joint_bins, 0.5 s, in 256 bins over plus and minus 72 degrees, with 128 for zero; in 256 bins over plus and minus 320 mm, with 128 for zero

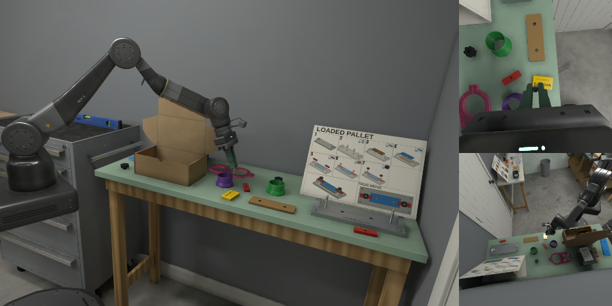R joints 26 55 59 -18 51 -131, 643 -411 986, 15 -34 -93, -91 -41 1, 11. Torso joints 499. Base. Camera -138 -1186 1382, 67 68 -30, 73 -68 7

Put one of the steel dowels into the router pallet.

128 128 128 128 128 128 18 128 146 87 128
